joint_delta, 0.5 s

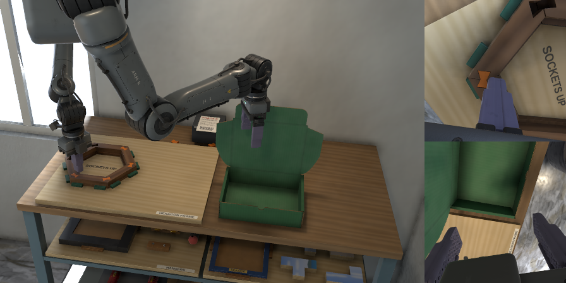R joints 15 -9 -30 80 -1 -98 32, 463 12 271, 0 0 -100, 0 -100 0, 94. L joints -22 46 -81 97 22 -46 12, -58 223 69, 0 0 -100, 82 57 0, 0. Torso joints 734. Base. Camera 64 -1164 1007, 20 83 -53, 98 -21 3

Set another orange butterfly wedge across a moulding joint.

R500500500498500501500500 L603589555538273517437535 T501 B500500500
